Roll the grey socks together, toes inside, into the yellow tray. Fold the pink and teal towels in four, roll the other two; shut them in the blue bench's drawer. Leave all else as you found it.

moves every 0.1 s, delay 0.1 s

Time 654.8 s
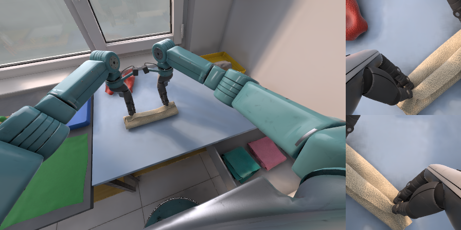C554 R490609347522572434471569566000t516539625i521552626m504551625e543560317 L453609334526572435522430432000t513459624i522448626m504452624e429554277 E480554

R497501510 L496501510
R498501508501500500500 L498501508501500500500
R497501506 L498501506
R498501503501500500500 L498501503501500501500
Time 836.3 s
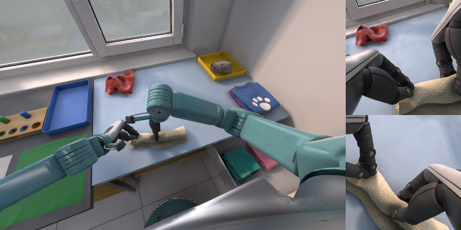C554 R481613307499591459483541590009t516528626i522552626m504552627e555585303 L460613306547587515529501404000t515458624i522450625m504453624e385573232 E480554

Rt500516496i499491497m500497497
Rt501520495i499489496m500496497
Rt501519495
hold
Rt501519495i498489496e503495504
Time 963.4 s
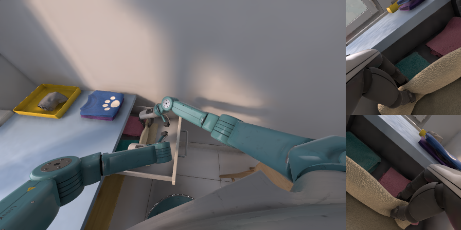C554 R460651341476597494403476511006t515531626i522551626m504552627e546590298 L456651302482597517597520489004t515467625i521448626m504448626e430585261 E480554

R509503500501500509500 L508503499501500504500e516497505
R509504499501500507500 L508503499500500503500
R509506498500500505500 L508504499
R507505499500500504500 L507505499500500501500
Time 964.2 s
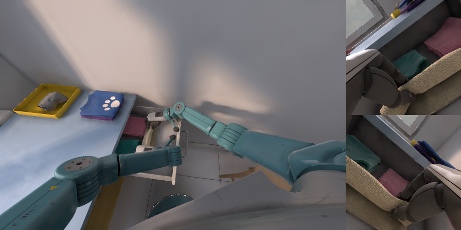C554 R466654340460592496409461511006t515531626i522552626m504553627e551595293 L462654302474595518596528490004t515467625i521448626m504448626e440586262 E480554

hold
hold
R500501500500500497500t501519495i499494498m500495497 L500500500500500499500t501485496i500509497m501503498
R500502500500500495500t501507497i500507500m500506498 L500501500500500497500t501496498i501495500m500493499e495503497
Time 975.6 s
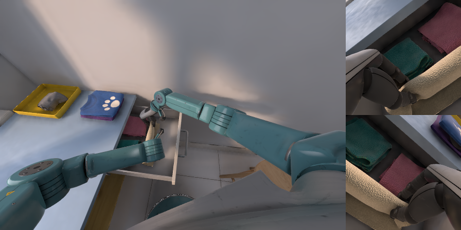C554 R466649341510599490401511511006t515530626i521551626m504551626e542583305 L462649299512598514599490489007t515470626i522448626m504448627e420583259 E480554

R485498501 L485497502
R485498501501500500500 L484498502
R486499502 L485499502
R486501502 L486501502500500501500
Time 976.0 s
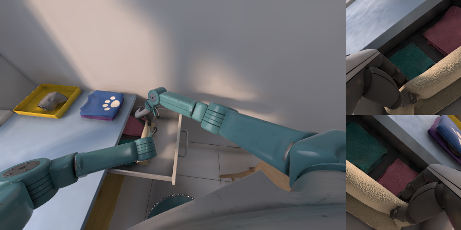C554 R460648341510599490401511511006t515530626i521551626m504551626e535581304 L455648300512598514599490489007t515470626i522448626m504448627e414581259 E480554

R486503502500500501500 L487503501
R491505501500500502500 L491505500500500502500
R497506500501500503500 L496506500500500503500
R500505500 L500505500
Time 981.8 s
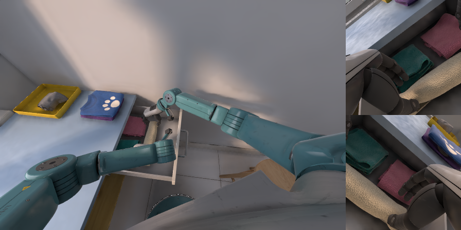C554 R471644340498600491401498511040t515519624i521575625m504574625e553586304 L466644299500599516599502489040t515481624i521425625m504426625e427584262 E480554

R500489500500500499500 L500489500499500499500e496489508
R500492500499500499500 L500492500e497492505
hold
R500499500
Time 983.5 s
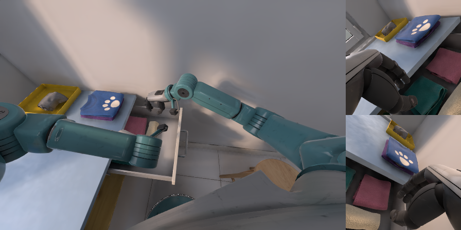C554 R478613339482598501412484545027t515527624i521568626m504569625e572585302 L457614298495598518589513456027t515474624i521432625m504432625e416550276 E480554

R513482498504516505500 L480480502501515504500
R514483498504516505500 L479480502501515504500
R514483499504516505500 L479480501501515504500e475470487
R514483499504515504500 L478481501501516505500e475470484
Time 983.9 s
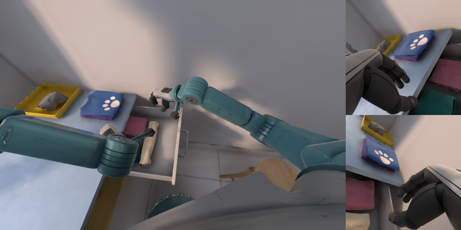C554 R483606339476596512427474563030t515525625i521569625m504569625e578588297 L448605299494598521576518437028t515475624i521432625m504432625e405539272 E480554

R515485499505515504500e506506490 L477484502502516505500e473473479
R516487499506516503500e506506488 L475487503502515504500e471477474
R518489499506516503500 L473489504503514504500e470480470
R518489498506515503500 L471490504504514504500e466489463
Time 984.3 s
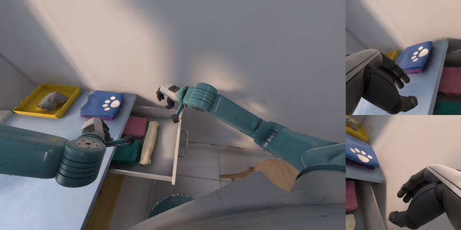C554 R490599339475594525444465575030t515525625i521569625m504569625e581591292 L438599300493597525558524422028t515475624i521432625m504432625e393527264 E480554

R518490499506515503500 L471491504505515504500e462500454
R517491499506515503500 L472491504505515504500e463508448
R515492499506512502500 L477493503504512504500e471510454
R511494500504509501500 L483495502502508503500e480510464
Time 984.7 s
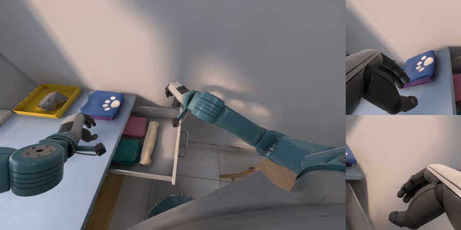C554 R498595339477590538463456582030t515525625i521569625m504569625e582594286 L427595302494594532539532414028t515475624i521432625m504432625e378526245 E480554

R506497501502505501500 L491497502501504501500
hold
hold
hold
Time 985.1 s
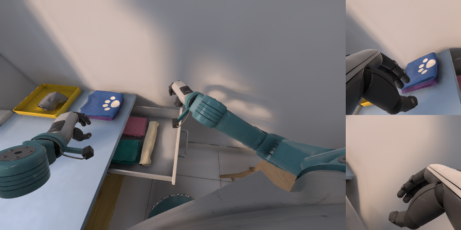C554 R500594339478588542469453583030t515525625i521569625m504569625e582596284 L423593303494594534533534412028t515475624i521432625m504432625e373528236 E480554

B500500502
B500500508
B500500517
B500500526
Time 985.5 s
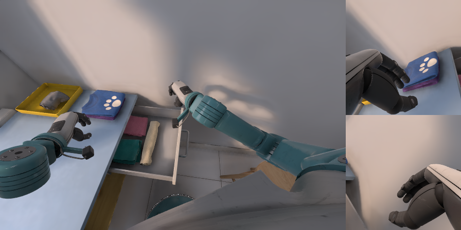C554 R500594339478588542469453583030t515525625i521569625m504569625e582596283 L423594303494594534534534412028t515475624i521432625m504432625e373528237 E480554

B500500535
B500500543
B500500550
B500500556
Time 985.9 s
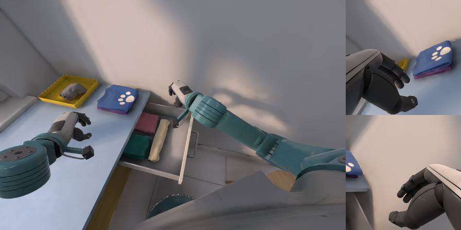C554 R500594339478588542469453583030t515525625i521569625m504569625e584596282 L423594303494594534534534412028t515475624i521432625m504432625e374528238 E480554

B500500562
B500500568
B500500572
B500500575
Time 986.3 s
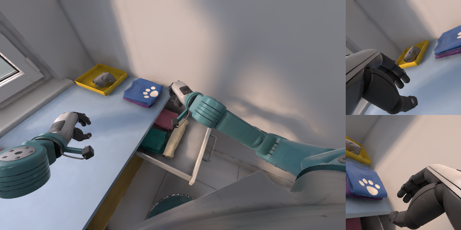C554 R500594339478588542469453583030t515525625i521569625m504569625e584596282 L423594303494594534534534412028t515475624i521432625m504432625e374528239 E480554

B500500578
B500500579
B500500580
B500500579
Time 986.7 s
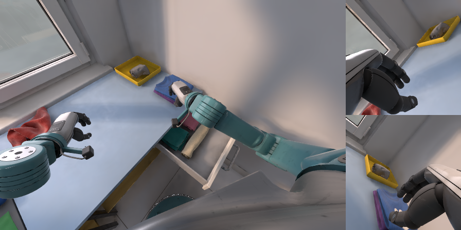C554 R500594339478588542469453583030t515525625i521569625m504569625e584596281 L423594303494594534534534412028t515475624i521432625m504432625e374528240 E480554

B500500577
B500500575
B500500572
B500500567
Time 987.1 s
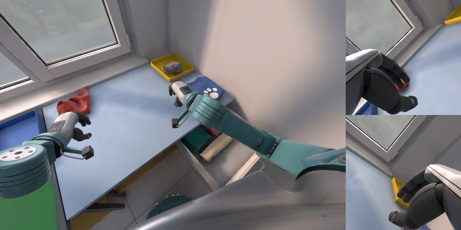C554 R500594339478588542469453583030t515525625i521569625m504569625e584596282 L423594303494594534534534412028t515475624i521432625m504432625e374528239 E480554

B500500561
L500500500 B500500555
B500500549
B500500541
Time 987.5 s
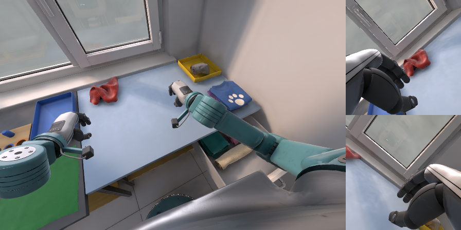C554 R500594339478588542469453583030t515525625i521569625m504569625e582596284 L423594303494594534534534412028t515475624i521432625m504432625e373528236 E480554

B500500533
B500500524
B500500516
B500500507
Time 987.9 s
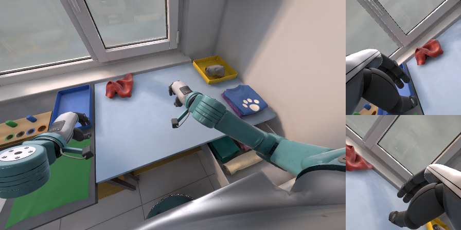C554 R500594339478588542469453583030t515525625i521569625m504569625e583596283 L423594303494594534534534412028t515475624i521432625m504432625e374528236 E480554

hold
hold
R500502500e496506495 L501502500e497514495
R499509500e487522484 L501509501e492550484
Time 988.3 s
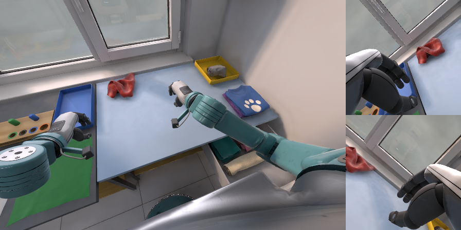C554 R500594339478588542469453583030t515525625i521569625m504569625e582596284 L423593303494594534534534412028t515475624i521432625m504432625e373528236 E480554

R499518500e478537476 L500518501e492579477
R500523501e474543473 L496526500499500500500e495575481
R500521501500500500500e473541476 L496527501498500500500e497551492
R501514500e474531478 L499521502499500499500e498527500
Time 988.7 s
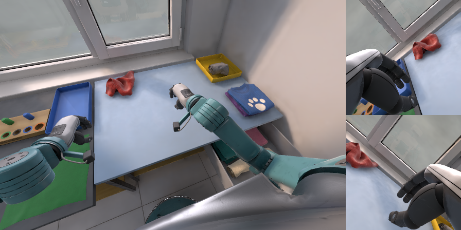C554 R501594336478588541469454583030t515525625i521569625m504569625e576602272 L425595299494594532534532412028t515475624i521432625m504432625e372547226 E480554

R501505499e477518480 L500511501e499511502
Re486507487
hold
hold
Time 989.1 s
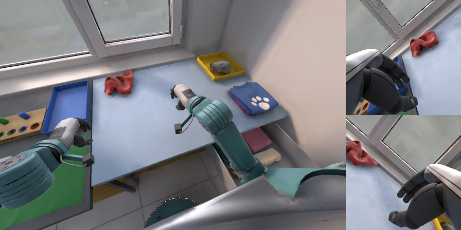C554 R502593334478588542469453583030t515525625i521569625m504569625e568607263 L425595298495595532534532411028t515475624i521432625m504432625e372550224 E480554

hold
hold
R499499501500499500500 L498500509501499501500t500506500i500494500m500494500
R499497503499498501500 L495499520503498502500t500510500i500490500m500489500
R498496506499497501500 L492498531505498502500
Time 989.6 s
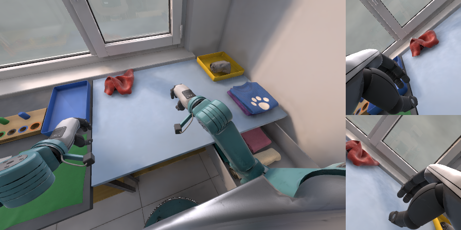C554 R502593334478588541469453583030t515525625i521569625m504569625e568607263 L425596299495595532534532412028t515475624i521432625m504432625e372551225 E480554

R498495506498495502500 L490498538507498503500m500495500
R498494506498495502500 L489498542508497503500e508504520
R498493507498495502500 L489499543508496503500e510504522
R497494507498495501500 L490502544507496503500e512506523
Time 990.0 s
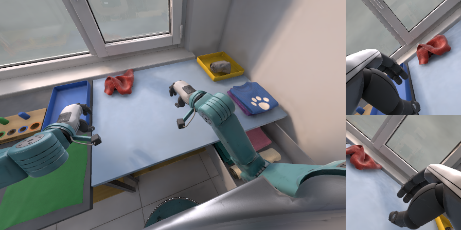C554 R500591337474589538465455582030t515525625i521569625m504569625e568606267 L420595315490591540536541416047t515484624i521422625m504422625e375552232 E480554

R497494507498495502500 L492507544506496503500e515508525
R498494507498495502500 L494510543505496503500e517510526
R498494507498495502500 L494511543505496503500e519510527
R498494506498495501500 L494511544505495503500e521510527
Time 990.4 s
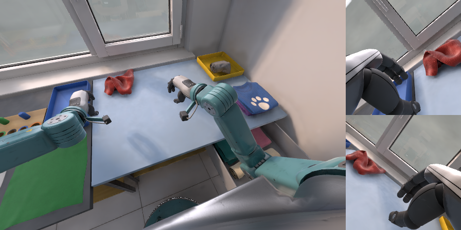C554 R499588339469589533460456580030t515525625i521569625m504569625e569604273 L416597334483587547539550422048t515484624i521422625m504422625e381555242 E480554

R498494506498495502500 L494511542505496503500e523509526
R498495505499496502500 L496509534504497502500
R498496504499497501500 L497506524503497502500
R499498502 L498503513
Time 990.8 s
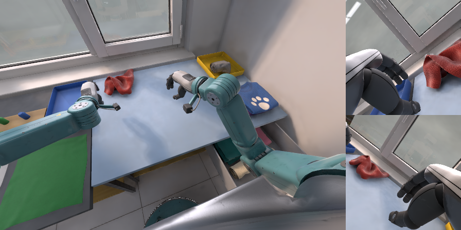C554 R498586342465589528455457579030t515525625i521569625m504569625e570602277 L414601351477583551541556428048t515484624i521422625m504422625e390559253 E480554

hold
hold
hold
L500501500
L499501502
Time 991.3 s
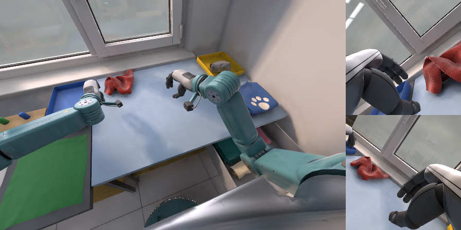C554 R498586342464589527454458578030t515525625i521569625m504569625e570602278 L413602354475582552542557429048t515484624i521422625m504422625e392560255 E480554

L497501506499500499500
L495501511498499499500
L492502515498498499500
L491502518498498499500
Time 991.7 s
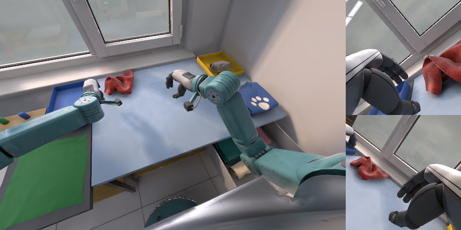C554 R498586342464589527454458578030t515525625i521569625m504569625e570602278 L412602357475583550543556429048t515484624i521422625m504422625e393560256 E480554

L490502519498499499500
L490502519498499498500e510495511
L490502518498498498500e511494512
L491503518498498499500
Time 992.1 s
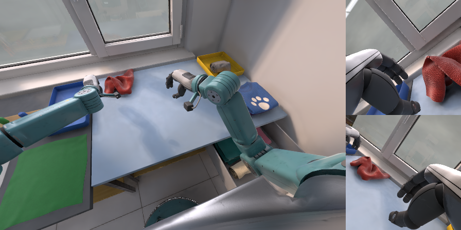C554 R498586342464589527454458578030t515525625i521569625m504569625e570602278 L408604365476585547545553428048t515484624i521422625m504422625e397559260 E480554

L492505518498498499500
L493508516498498499500
L495513513498498499500
L498517510498498499500
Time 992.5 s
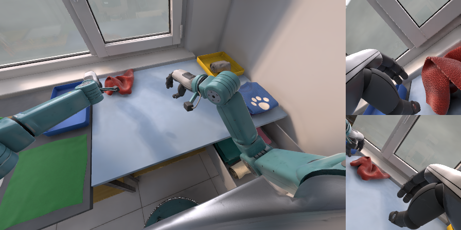C554 R498586342464589527454458578030t515525625i521569625m504569625e570602278 L404606372476587544548549428048t515484624i521422625m504422625e404558266 E480554

L502517509499498499500
L506514508499499499500
L508509506
L506504503
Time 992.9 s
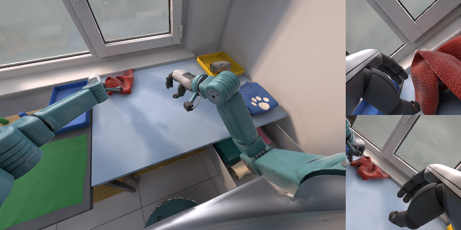C554 R498586342464589527454458578030t515525625i521569625m504569625e570602278 L405613376477588541551547428048t515484624i521422625m504422625e413561270 E480554

L503502501
hold
hold
hold
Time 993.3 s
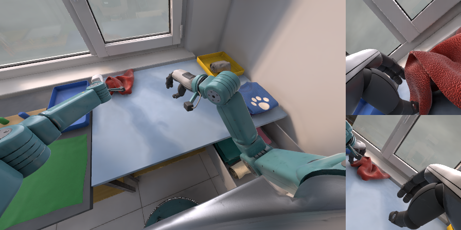C554 R498586342464589527454458578030t515525625i521569625m504569625e570602278 L407614377477588541551547428047t515484624i521422625m504422625e415561271 E480554

hold
Lt500501500
L499500500
hold
L499500500
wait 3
Lt500495500i500505500m500505500
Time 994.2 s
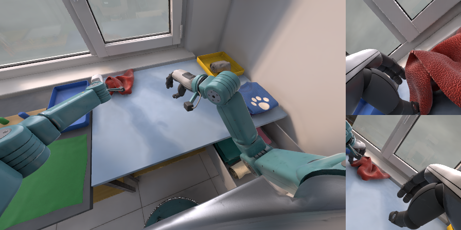C554 R498586342464589527454458578030t515525625i521569625m504569625e570602278 L406614377477588541551547428048t515485624i521422625m504422625e415561270 E480554

L500500500499500499500
Lt500495500i500505500m500505500
L501500501499501499500t500496500i500505500m500505500
Lt500496500i500505500m500505500
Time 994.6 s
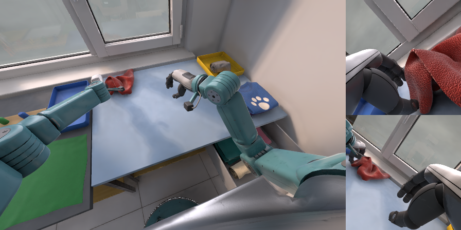C554 R498586342464589527454458578030t515525625i521569625m504569625e570602278 L406614376478589540551545427038t515480624i521427625m504427625e415561270 E480554

L501500500499501500500t500496500i500505500m500505500
L501501500499501499500t500496500i500505500m500505500
L500501500499501499500t500496500i500505500m500505500
Lt500496500i500505500m500505500
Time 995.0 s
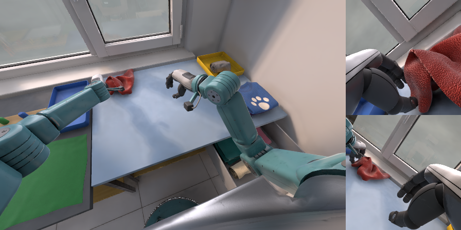C554 R498586342464589527454458578030t515525625i521569625m504569625e570602278 L407614377480590539551544426027t515476624i521434625m504434625e415561271 E480554

L500500501499501499500t500495500i500505500m500505500
L501500501498501499500t500495500i500505500m500505500
L502500501t500495500i500505500m500505500
L501501500499500500500t500495500i500505500m500505500
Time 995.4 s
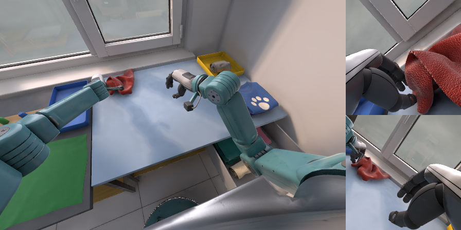C554 R498586342464589527454458578030t515525625i521569625m504569625e570602278 L407614377481591538550542424015t515470624i521440626m504440625e415560271 E480554

L500502500499501499500t500495500i500505500m500505500
L501501500499501499500t500495500i500506500m500505500
L501501501499501499500t500495500i500506500m500505500
L502501501t500495500i500506500m500505500
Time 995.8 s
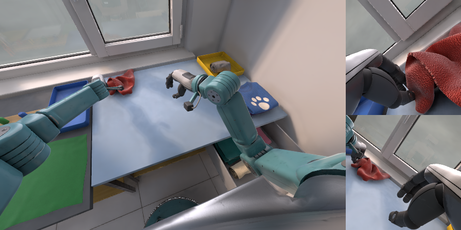C554 R498586342464589527454458578030t515525625i521569625m504569625e570602278 L408615377482591537550540423004t515464625i521446626m504446626e416560271 E480554

L501501501499501499500t500495500i500507499m500505500
L501501500t500493500m500505500
Lt500492499i499504499
Lt501491497i499507498m500502499
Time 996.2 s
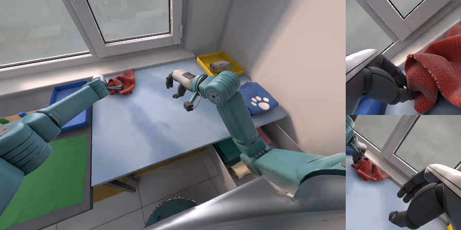C554 R498586342464589527454458578030t515525625i521569625m504569625e570602278 L408615377484592536549539422000t515462626i522448626m504452626e416560271 E480554

Lt501485494i498513495m500503497
Lt502480492i498516493m500505496
Lm500504498
hold
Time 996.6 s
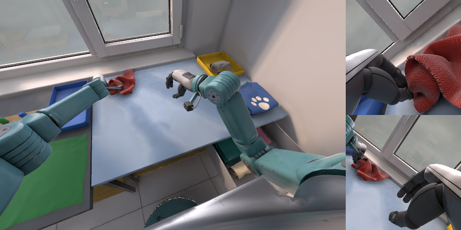C554 R498586342464589527454458578030t515525625i521569625m504569625e570602278 L408615377484592536549539422000t513460625i523453625m504454624e416560271 E480554

Lt504483494i496507497
hold
Li498504498
Li500506497
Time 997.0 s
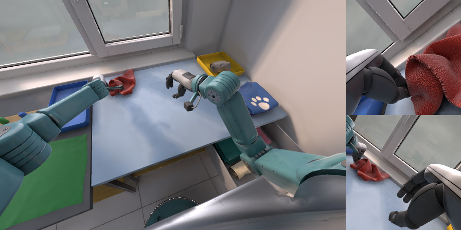C554 R498586342464589527454458578030t515525625i521569625m504569625e570602278 L408615377484592536549539422000t511456623i520457623m503451626e416560271 E480554

hold
hold
Lm502507497
L499498500t504490496i498504498m501505497
L498495499500501500500t503503499i499492502m500494499
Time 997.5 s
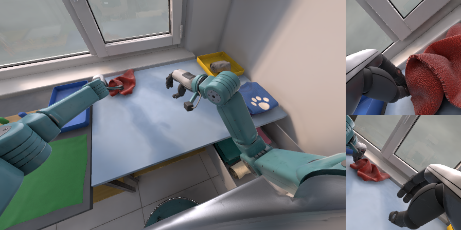C554 R498586342464589527454458578030t515525625i521569625m504569625e570602278 L408615377484592536549539422000t513454623i522457623m503451626e416560271 E480554

L496490498500503500500t503519501i500478503m499481500
L495486497500505500500t503525502i501472503m500481501
L496483497499506500500i501473502m501483500e480488494
L499481498499507500500t501512500i499486499m501490499e483486496
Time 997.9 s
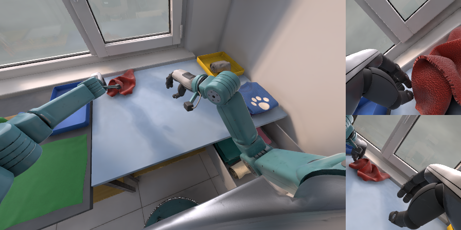C554 R498586342464589527454458578030t515525625i521569625m504569625e570602278 L407611376485592536546539421016t515468624i522439626m503435626e411559270 E480554

L501481500498507499500t500505500i498495499
L503481500498507499500i499499500
L506484501498505499500
L511488504499503499500
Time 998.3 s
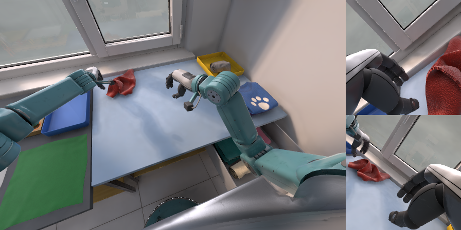C554 R498586342464589527454458578030t515525625i521569625m504569625e570602278 L407604376489593535538537415040t515480625i521426625m504426625e405553268 E480554

L514496505499502499500
L512505505
L508512503
L504517501
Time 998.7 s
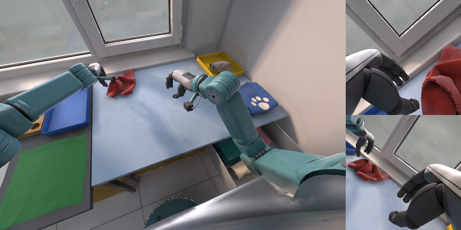C554 R498586342464589527454458578030t515525625i521569625m504569625e570602278 L412602378491593534536535414040t515481625i521426626m504425625e407552270 E480554

L501519500
L500519500
L501517501
L500514500
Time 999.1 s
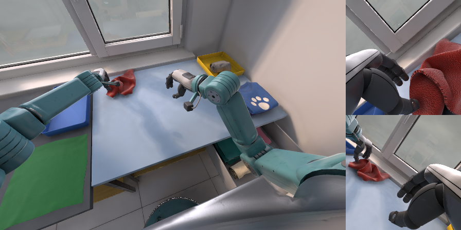C554 R498586342464589527454458578030t515525625i521569625m504569625e570602278 L413609378491593534536535414040t515481625i521426626m504425625e411556271 E480554

L500509500
hold
hold
hold
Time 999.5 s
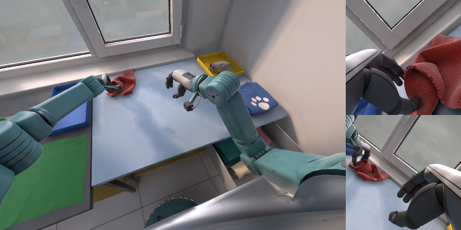C554 R498586342464589527454458578030t515525625i521569625m504569625e570602278 L413613378491593534536535414040t515480625i521426626m504425625e413558271 E480554

hold
L501503500498506500500t500494500i500506500m500505500
L501505500496512499500
L501504500496514499500t500494500i500506500
L501502500496513499500t500495500i500506500m500505500
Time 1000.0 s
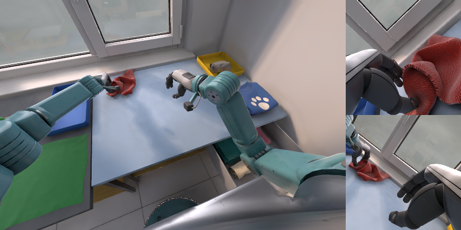C554 R498586342464589527454458578030t515525625i521569625m504569625e570602278 L413614378494594532529533410032t515476625i521430626m504429625e413558271 E480554

L501501500496510499500t500496500i500506500
L501501499496507499500t500496500i500506500m500505500
L501502498496504499500t500496500i500506500m500505500e502494503
L501502497497501499500t500496500i500507500m500505500
